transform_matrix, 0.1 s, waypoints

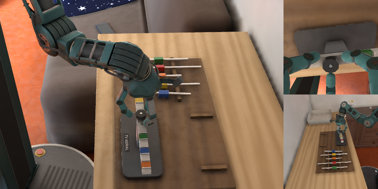R 460 -155 126, 0 0 -100, -37 -93 0, 45, tips 0 -31 152, 26 15 153, -27 15 153. Camera 596 -924 916, -13 72 -68, 98 20 2
matrix: 0.929 -0.370 0.003 0.460 -0.370 -0.929 0.000 -0.155 0.003 -0.001 -1.000 0.126; gripper: 0.045; thumb: 0.000 -0.031 0.152; index: 0.026 0.015 0.153; middle: -0.027 0.015 0.153

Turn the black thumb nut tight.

matrix: 0.928 -0.373 0.001 0.460 -0.373 -0.928 0.000 -0.155 0.001 0.000 -1.000 0.126; gripper: 0.027; thumb: 0.000 -0.021 0.152; index: 0.016 0.009 0.153; middle: -0.017 0.009 0.153
